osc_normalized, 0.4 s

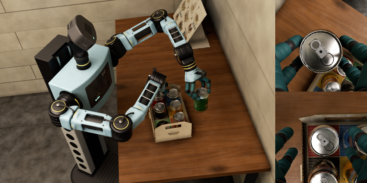R 307 212 153, -27 40 -87, 83 55 0, 79, tips 19 -48 131, 19 48 131, -19 48 131, -19 -48 131. L 561 175 274, 47 -22 -85, -42 -91 0, 51, tips 19 33 130, 19 -34 131, -19 -34 131, -19 33 131. Base. Camera 842 -792 1353, -38 58 -72, 88 46 -9

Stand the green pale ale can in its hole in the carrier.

[-0.377, -0.372, 0.177, 0.001, -0.004, 0.009, -0.46, 0.000, 0.000, 0.000, 0.000, 0.000, 0.000, 0.000, 0.000, 0.000, 0.000, 0.000, 0.000, -0.521, -0.306, 0.000, 0.001, 0.000, -0.465, 0.35, 0.000, 0.000, 0.000, 0.000, 0.000, 0.000, 0.000, 0.000, -0.006, 0.000, 0.000, -0.006, 0.000, 0.000, 0.000]
